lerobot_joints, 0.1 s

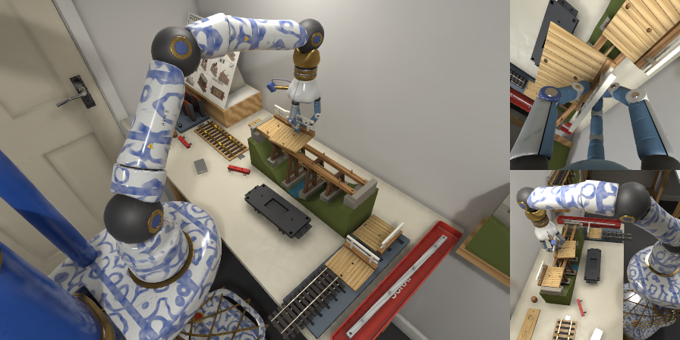R joints -20 44 -46 73 27 81 -23, 573 -58 236, -12 -1 -99, 99 -3 -12, 11, tips 0 -17 147, 8 9 143, -8 8 143. Torso joints 572. Base. Camera -23 -452 778, 49 51 -71, 64 -76 -10
{"j1.pos": -20.2, "j2.pos": 43.7, "j3.pos": -45.7, "j4.pos": 73.4, "j5.pos": 27.4, "j6.pos": 81.3, "j7.pos": -22.7, "grip.pos": 8, "thumb_x.pos": 0.0, "thumb_y.pos": -17.0, "thumb_z.pos": 146.5, "index_x.pos": 7.7, "index_y.pos": 8.5, "index_z.pos": 143.3, "middle_x.pos": -7.9, "middle_y.pos": 8.5, "middle_z.pos": 143.2, "t1.pos": 572.2, "forward.pos": 0.0, "left.pos": 0.0, "turn_left.pos": 0.0}

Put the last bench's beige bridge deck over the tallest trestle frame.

{"j1.pos": -16.0, "j2.pos": 49.6, "j3.pos": -44.6, "j4.pos": 64.9, "j5.pos": 30.8, "j6.pos": 83.5, "j7.pos": -16.3, "grip.pos": 0, "thumb_x.pos": 0.0, "thumb_y.pos": -7.6, "thumb_z.pos": 142.3, "index_x.pos": 4.5, "index_y.pos": 2.6, "index_z.pos": 140.4, "middle_x.pos": -4.6, "middle_y.pos": 2.6, "middle_z.pos": 140.4, "t1.pos": 572.2, "forward.pos": -0.2, "left.pos": -0.1, "turn_left.pos": 0.0}
